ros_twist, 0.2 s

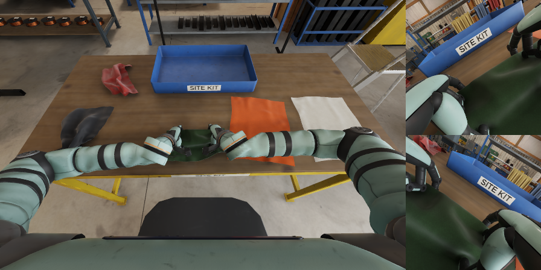R 409 -25 7, 8 29 -95, 99 8 10, 28, tips 13 11 93, 13 66 94, 5 38 53. L 402 80 9, 13 -26 -96, -99 -8 -12, 32, tips 13 -9 93, 13 -70 96, 5 -38 53. Base. Head 0 55. Camera 97 0 556, 52 0 -86, 0 -100 0

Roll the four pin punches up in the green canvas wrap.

right_twist: {linear: {x: 0.000, y: -0.004, z: 0.002}, angular: {x: -0.02, y: -0.16, z: 0.00}}
right_gripper: {position: 0.013}
right_thumb: {thumb_x: 0.000, thumb_y: 0.000, thumb_z: 0.000}
right_index: {index_x: 0.000, index_y: 0.000, index_z: 0.000}
right_middle: {middle_x: 0.000, middle_y: 0.000, middle_z: 0.000}
left_twist: {linear: {x: 0.000, y: -0.001, z: 0.007}, angular: {x: -0.01, y: -0.13, z: 0.00}}
left_gripper: {position: 0.017}
left_thumb: {thumb_x: 0.002, thumb_y: -0.002, thumb_z: -0.007}
left_index: {index_x: 0.000, index_y: 0.000, index_z: 0.000}
left_middle: {middle_x: 0.000, middle_y: 0.000, middle_z: 0.000}
cmd_vel: {linear: {x: 0.000, y: 0.000}, angular: {z: 0.00}}
head: {pan: 0.00, tilt: 0.00}
